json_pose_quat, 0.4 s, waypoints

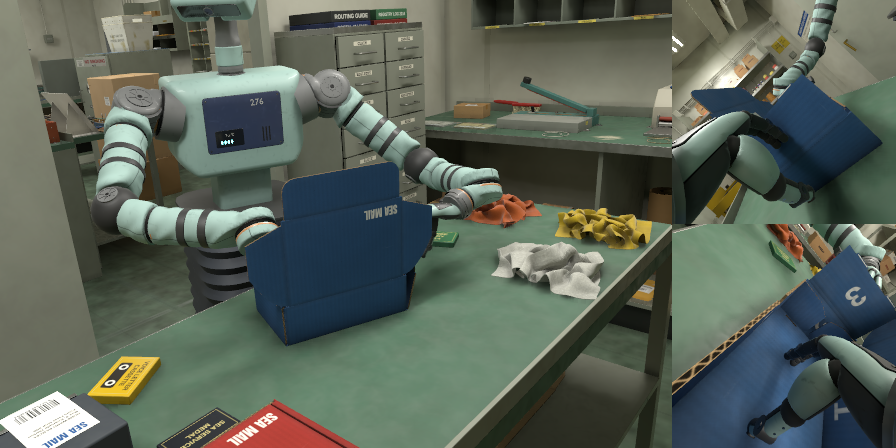R 479 -10 13, 1 2 -100, 1 100 2, 81, tips 14 -6 103, 17 89 104, 4 90 105. L 495 202 93, 8 -57 -82, -12 81 -58, 60, tips 13 -4 105, 18 -76 106, 3 -77 105. Base. Camera 1414 -355 510, -87 37 -32, 42 91 -7
{"right": {"position": [0.479, -0.010, 0.013], "rotation": [0.004, 0.005, 1.000, 0.011], "gripper": 0.081, "thumb": [0.014, -0.006, 0.103], "index": [0.017, 0.089, 0.104], "middle": [0.004, 0.090, 0.105]}, "left": {"position": [0.495, 0.202, 0.093], "rotation": [0.022, -0.072, 0.951, -0.301], "gripper": 0.060, "thumb": [0.013, -0.004, 0.105], "index": [0.018, -0.076, 0.106], "middle": [0.003, -0.077, 0.105]}, "base": [0.000, 0.000, 0.000]}

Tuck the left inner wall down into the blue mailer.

{"right": {"position": [0.478, -0.011, 0.000], "rotation": [0.000, 0.006, 1.000, 0.001], "gripper": 0.080, "thumb": [0.015, -0.005, 0.103], "index": [0.018, 0.089, 0.104], "middle": [0.003, 0.091, 0.106]}, "left": {"position": [0.496, 0.157, 0.082], "rotation": [0.015, -0.050, 0.952, -0.302], "gripper": 0.064, "thumb": [0.013, -0.002, 0.104], "index": [0.018, -0.077, 0.105], "middle": [0.003, -0.078, 0.105]}}
